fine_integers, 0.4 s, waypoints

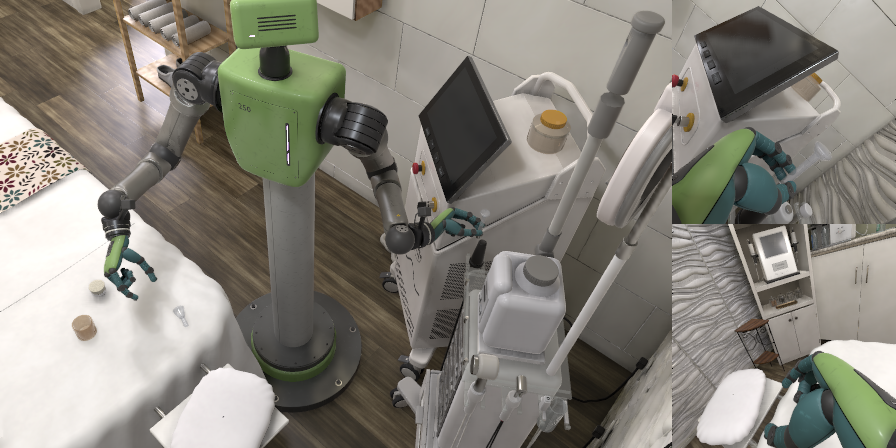R 484 -153 923, 7 77 -64, 100 -9 1, 32, tips 15 14 124, 15 79 125, 6 43 74, -10 40 67, -22 39 60. L -9 548 985, -21 96 -20, 98 22 0, 5, tips 15 -37 124, 24 -56 126, 7 -57 125, -10 -43 56, -22 -42 51. Camera 1104 603 2124, -63 -26 -74, -41 91 4
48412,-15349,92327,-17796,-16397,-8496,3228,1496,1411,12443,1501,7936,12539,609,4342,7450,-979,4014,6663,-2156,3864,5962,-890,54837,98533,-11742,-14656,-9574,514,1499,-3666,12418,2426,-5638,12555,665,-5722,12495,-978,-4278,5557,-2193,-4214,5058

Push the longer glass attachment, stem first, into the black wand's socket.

48415,-15343,92321,-17798,-16397,-8493,3263,1500,1355,12440,1504,7986,12539,607,4416,7464,-982,4017,6690,-2134,3856,5955,-1072,56055,97396,-11728,-14568,-9555,0,1676,-4816,12038,2304,-5089,12362,607,-5226,12334,-987,-4295,5525,-2158,-4220,5072
